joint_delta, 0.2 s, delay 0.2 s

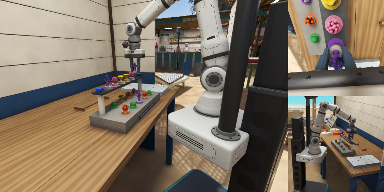R joints -22 9 112 0 59 82, 464 162 195, 0 0 -100, 87 50 0, 29. Torso joints 419. Base. Camera -263 633 314, 77 -56 -31, -59 -80 -2

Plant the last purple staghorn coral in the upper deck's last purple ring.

R500518524500458500497 B500500500
